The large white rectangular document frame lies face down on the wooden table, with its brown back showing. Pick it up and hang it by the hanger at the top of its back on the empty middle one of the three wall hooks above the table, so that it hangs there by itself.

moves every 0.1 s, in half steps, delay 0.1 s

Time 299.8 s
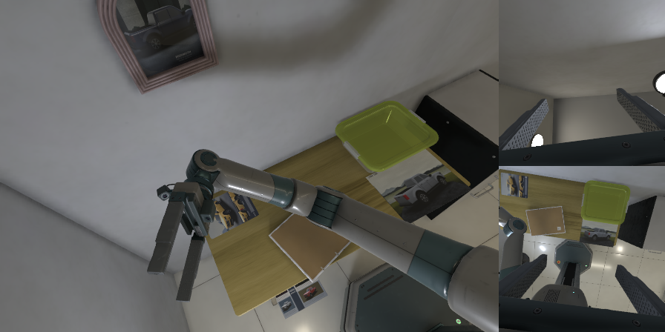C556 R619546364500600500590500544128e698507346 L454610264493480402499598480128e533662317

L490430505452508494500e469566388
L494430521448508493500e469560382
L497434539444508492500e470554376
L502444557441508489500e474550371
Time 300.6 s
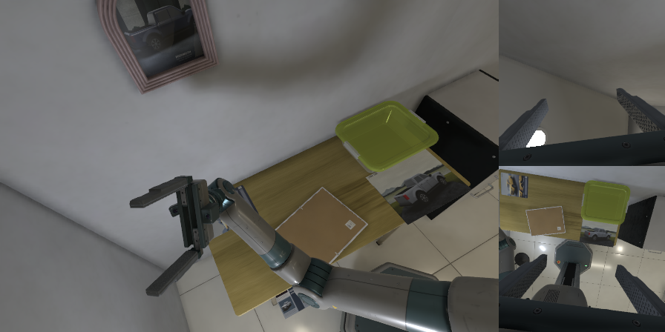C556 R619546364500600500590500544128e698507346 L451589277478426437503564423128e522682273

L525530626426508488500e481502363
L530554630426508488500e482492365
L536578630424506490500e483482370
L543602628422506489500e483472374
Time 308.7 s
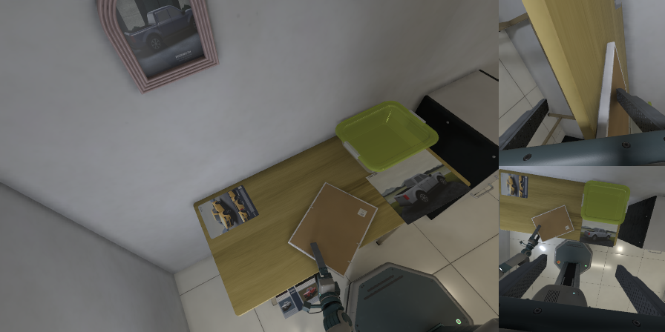C556 R619546364500600500590500544128e698507346 L536769314488544589494410543127e527676200

L561514430494484500500
L557514436492486500500
L550510444492488498495
L536494463494498498500
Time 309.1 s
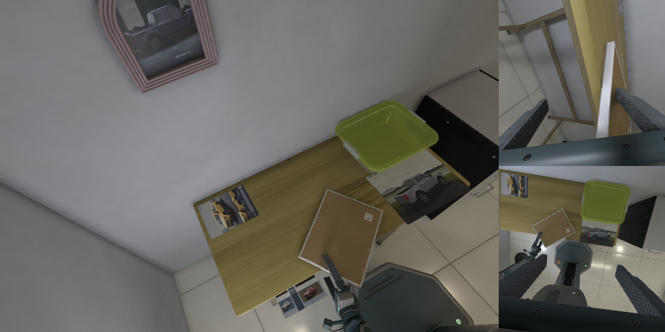C556 R619546364500600500590500544128e698507346 L545769303478543588489410542127e537678192

L525480478499508498490
L515474498505520497500
L512478508511530497491
L511482512516538496500
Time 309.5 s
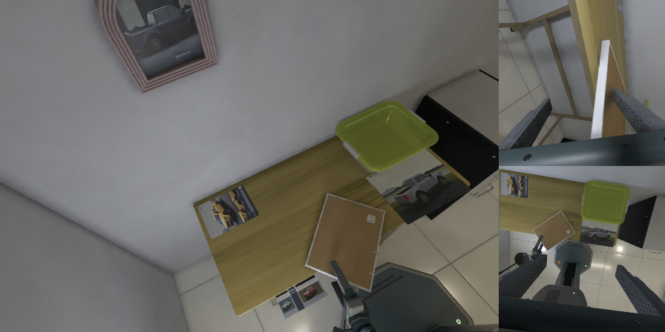C556 R619546364500600500590500544128e698507346 L550767299481543588489410541115e537675188

L514486510518540495492
L516486509520540496500
L516484509520540496491
L516484509520540496500
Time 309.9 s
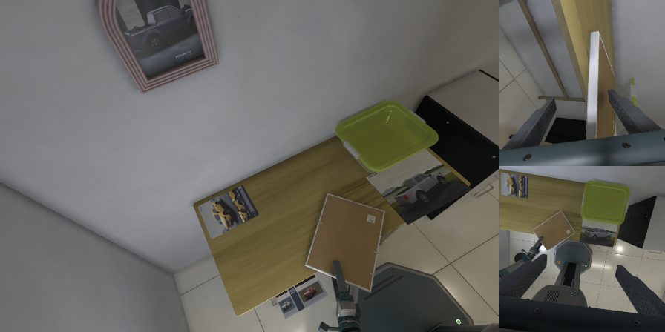C556 R619546364500600500590500544128e698507346 L552764301506531595497405531089e524672198

L514484508518540495492
L517484507518540495500
L515484505520540496492
L515484505520540496500
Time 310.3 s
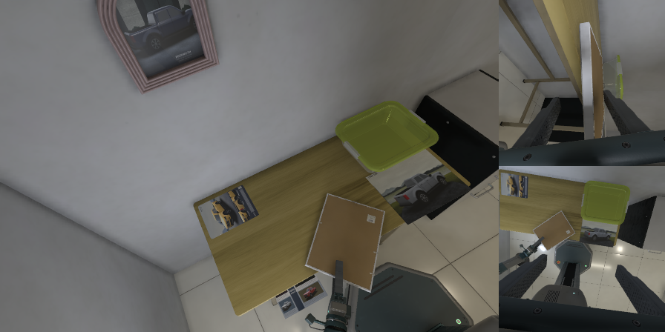C556 R619546364500600500590500544128e698507346 L554761303527520594500402521081e519671206

L515484505520540496492
L513484504520540498500
L514486502518540497495
L510488501516534496500
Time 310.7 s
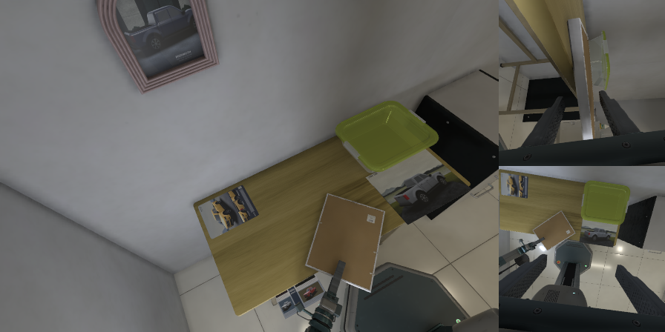C556 R619546364500600500590500544128e698507346 L557759303550508586501400508065e516674217

L510490501511526497500
hold
hold
hold
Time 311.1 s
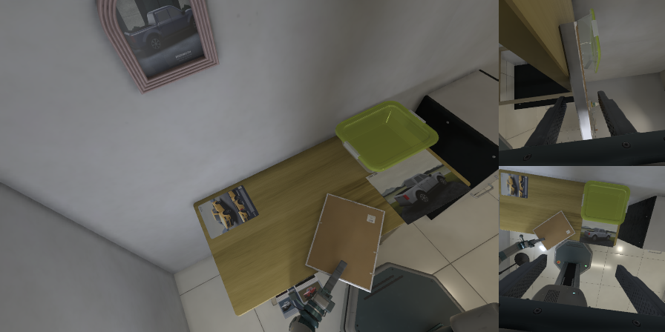C556 R619546364500600500590500544128e698507346 L558757304565500576500400501060e515676225

hold
hold
L502498501502500501460
L502498501502500501460
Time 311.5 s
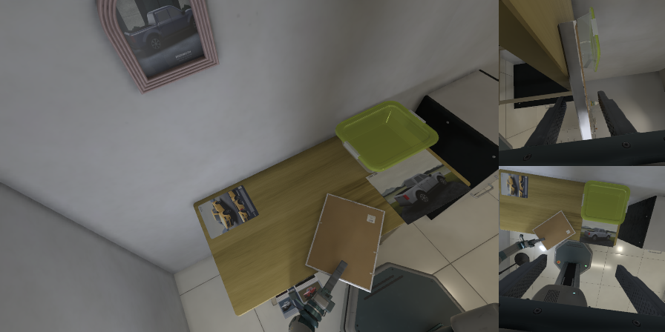C556 R619546364500600500590500544128e698507346 L558757304565500576500400500060e515676225

L502498501500500500460
L501498498500500500474
hold
hold
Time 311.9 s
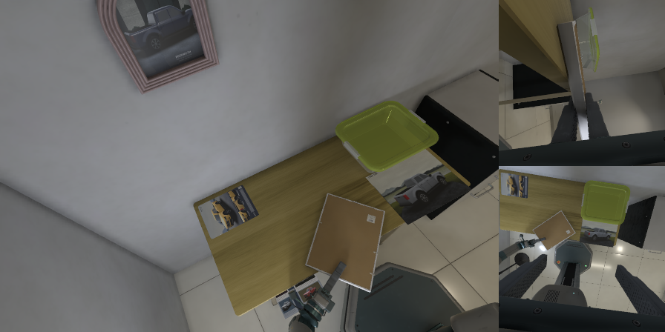C556 R619546364500600500590500544128e698507346 L558757304565500576500400500015e515677225

L502496499
L503478497509500497500
L506452495521500492500
L507418498534498485500
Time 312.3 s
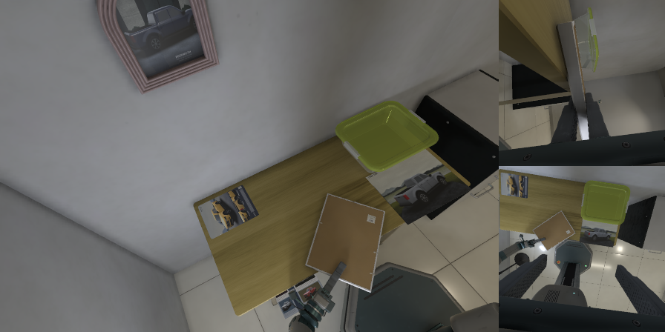C556 R619547364500600500590500544128e698507346 L558755304565498576499400498015e515676225

L508396500543496484500
L507380506546490485500
L505372512546484485500
L501370517544480486500e498492485
